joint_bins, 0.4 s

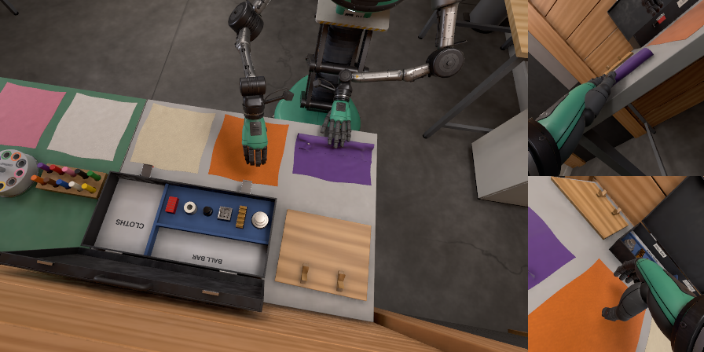R joints 55 37 -34 78 48 -69 5, 653 -266 880, 0 -1 -100, 97 24 -1, 70, tips 15 4 124, 21 89 126, 4 89 125, -13 90 122, -28 92 108. L joints 56 24 -98 102 -25 -82 101, 489 -16 758, 54 0 -84, -84 1 -54, 30, tips 55 -104 74, 26 -143 98, 4 -153 102, -18 -145 97, -40 -123 85. Torso joints 234. Base. Camera 1038 -200 1687, -35 -4 -94, -16 99 1

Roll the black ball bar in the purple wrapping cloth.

128 128 128 128 128 128 128 187 128 128 128 128 128 128 128 128 128 128 128 128 128 128 128 130 127 132 122 131 135 127 77 128 128 128 129 127 126 128 128 128 128 128 128 128 128 128 128 128 128 128
